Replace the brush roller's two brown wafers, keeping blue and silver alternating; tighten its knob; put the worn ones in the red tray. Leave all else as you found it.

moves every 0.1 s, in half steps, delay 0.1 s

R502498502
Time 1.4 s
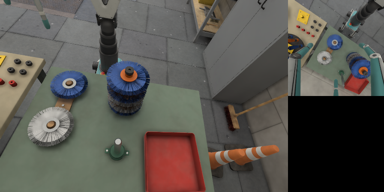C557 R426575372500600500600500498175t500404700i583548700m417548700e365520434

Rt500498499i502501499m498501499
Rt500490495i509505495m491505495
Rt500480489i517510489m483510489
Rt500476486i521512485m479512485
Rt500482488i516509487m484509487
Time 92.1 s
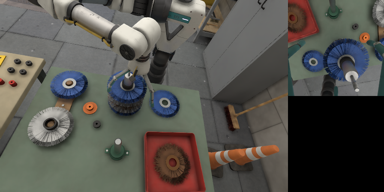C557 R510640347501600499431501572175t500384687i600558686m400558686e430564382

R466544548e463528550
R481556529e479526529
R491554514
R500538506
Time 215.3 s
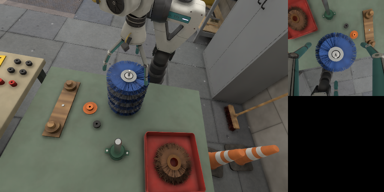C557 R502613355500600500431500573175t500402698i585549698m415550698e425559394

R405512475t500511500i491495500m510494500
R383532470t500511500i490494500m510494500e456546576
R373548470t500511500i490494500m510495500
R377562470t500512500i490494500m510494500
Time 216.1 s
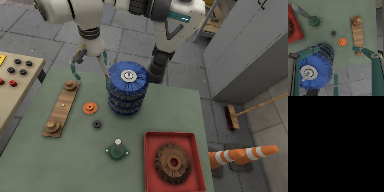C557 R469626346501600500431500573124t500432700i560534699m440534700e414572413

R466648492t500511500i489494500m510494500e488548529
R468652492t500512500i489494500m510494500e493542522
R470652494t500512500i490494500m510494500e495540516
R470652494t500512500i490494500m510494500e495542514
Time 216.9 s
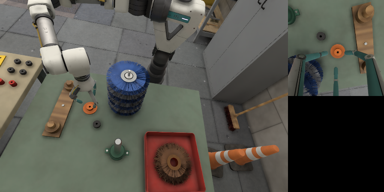C557 R457675343500600501431500573064t500463700i534519699m466520700e412587417

R500544500t500506499i494496499m506497499e500512498
R502520500t500501500i498499500m502499500
hold
hold
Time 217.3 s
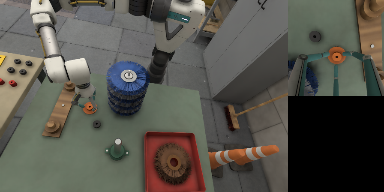C557 R455686342500600500431500573052t500468699i528516699m472516699e412589416

hold
R502496502
hold
hold
R502496502
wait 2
R498508502t500505500i496498500m504497500
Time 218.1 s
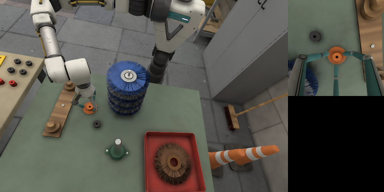C557 R455686342500600500431500573056t500466700i530517699m470517700e412589417

R496520502
R496524504t500505500i496497500m504497500
R498520502t500505500i496497500m504498500
R502512502t500505500i496497500m504498500
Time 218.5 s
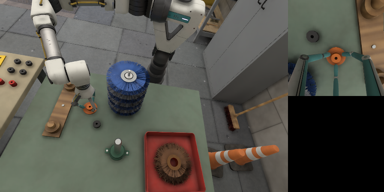C557 R455689343500600500431500573046t500471700i526515699m474514700e412590416

Rt500505500i496498500m504498500
Rt500505500i496498500m504498500
Rt500505500i496498500m504498500
Rt500501500i496498500m504498500
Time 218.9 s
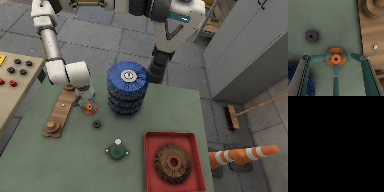C557 R455690343500600500431500573034t500477700i521512699m479512699e412591416

Ri496498500m501500500
Rt500505498i495497498m505497498
Rt500511497i489494496m511493496
Rm512493496
hold
R502494500i489493496
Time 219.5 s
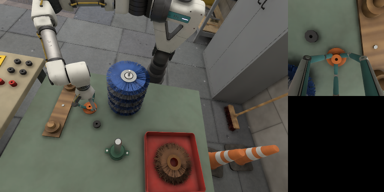C557 R455690343500600500431500573029t500480699i518511699m481511699e412591416

R502490500i488492496m512494496
R502482500m513494496
R502474502
R504458502t500509497
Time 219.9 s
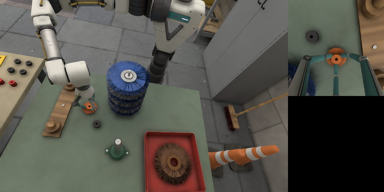C557 R455689343500600500431500573029t500480699i519511699m481511699e412590416

R506438502i487492495
R512412505t500511497i485491495m515492495
R520384505t500511497i484491494m516492495
R526364507
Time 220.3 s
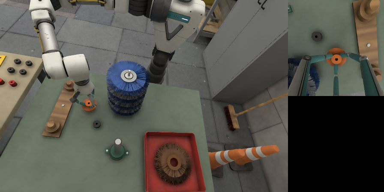C557 R455678343500600500431500573029t500480699i519511699m481511699e412588418

R530352508e500462504
R530348510e502460498
R530344510e504458492
R532344510e504456490
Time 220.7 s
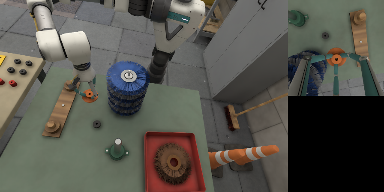C557 R460655344500600500431500573029t500480699i519511699m482511699e412582419

R532346510e505456486
R537352512e511454479
R549362515e513454471
R569378520e518450463
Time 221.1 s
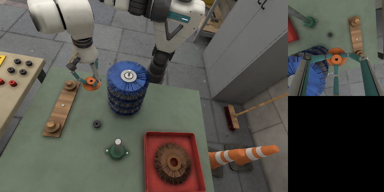C557 R465630345500600499431500573029t500480699i519511699m482511699e413575416

R593398525
R613418532
R626432534m517493495
R624446534
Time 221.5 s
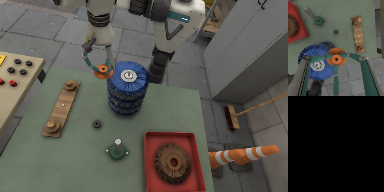C557 R480613349500600500431500573029t500480699i519511699m482511699e417566408

R613460532
R595480527e530468455
R575500522i484492495m516493495e524478467
R555518517
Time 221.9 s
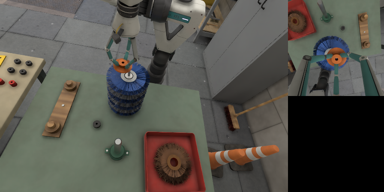C557 R498608354499600500431500573029t500481699i519511699m482512699e423558397

R533530512
R518530507
R508520502
Ri483492494
